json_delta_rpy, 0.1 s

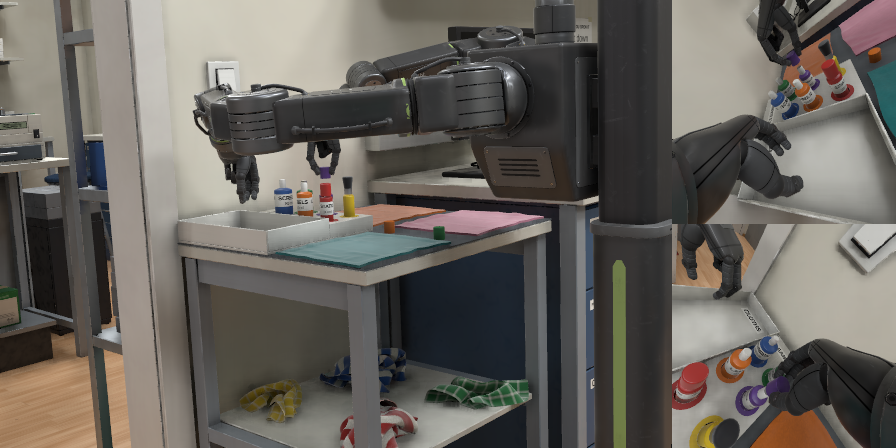R 609 -23 928, -1 0 -100, 94 35 -1, 15, tips 12 25 105, 20 53 105, 5 52 105, -8 36 47, -19 35 43. L 618 187 898, 0 0 -100, -53 85 0, 35, tips 13 -15 104, 20 -63 105, 5 -63 105, -8 -34 55, -18 -33 50. Base. Camera -671 1260 1095, 69 -71 -15, -72 -69 -5

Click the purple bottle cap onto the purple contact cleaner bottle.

{"right": {"position": {"x": 0.3, "y": 0.1, "z": -0.7}, "grip": 0.01, "middle": {"middle_x": 0.4, "middle_y": 1.2, "middle_z": 0.5}}}
